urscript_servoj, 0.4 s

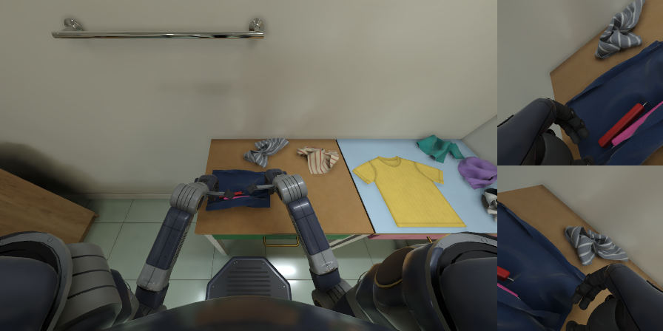R joints 50 0 -73 113 -10 -77 18, 422 -84 843, 0 2 -100, 100 7 0, 21, tips 15 29 124, 23 65 125, 7 65 125, -10 40 66, -21 39 60. L joints -48 -10 29 120 -7 -76 21, 396 138 842, 0 -2 -100, -100 -1 0, 22, tips 15 -28 124, 24 -65 125, 6 -65 125, -10 -41 66, -22 -39 60. Torso joints 596. Base. Head 0 54. Camera 105 1 1447, 58 0 -81, 0 -100 0
servoj([0.8648, -0.0003, -1.2664, 1.9638, -0.1824, -1.3437, 0.3209]) # right
rq_move(198) # right
set_thumb([0.015, 0.029, 0.124]) # right
set_index([0.023, 0.065, 0.125]) # right
set_middle([0.007, 0.065, 0.125]) # right
set_ring([-0.010, 0.040, 0.066]) # right
set_little([-0.021, 0.039, 0.060]) # right
servoj([-0.8290, -0.1710, 0.5102, 2.0861, -0.1149, -1.3227, 0.3586]) # left
rq_move(196) # left
set_thumb([0.015, -0.028, 0.124]) # left
set_index([0.024, -0.065, 0.125]) # left
set_middle([0.006, -0.065, 0.125]) # left
set_ring([-0.010, -0.041, 0.066]) # left
set_little([-0.022, -0.039, 0.060]) # left
set_torso([0.596])
set_base([0.000, 0.000, 0.0000])
set_head([0.0016, 0.9508])

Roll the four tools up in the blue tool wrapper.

servoj([0.8315, -0.1164, -1.2638, 1.9210, -0.3332, -1.2682, 0.3964]) # right
set_little([-0.021, 0.040, 0.059]) # right
servoj([-0.8481, -0.2828, 0.5390, 2.0866, -0.0545, -1.2283, 0.3919]) # left
set_middle([0.006, -0.066, 0.125]) # left
set_ring([-0.010, -0.040, 0.065]) # left
set_little([-0.021, -0.039, 0.060]) # left
set_base([0.000, 0.000, 0.0002])
set_head([-0.0008, 0.9508])
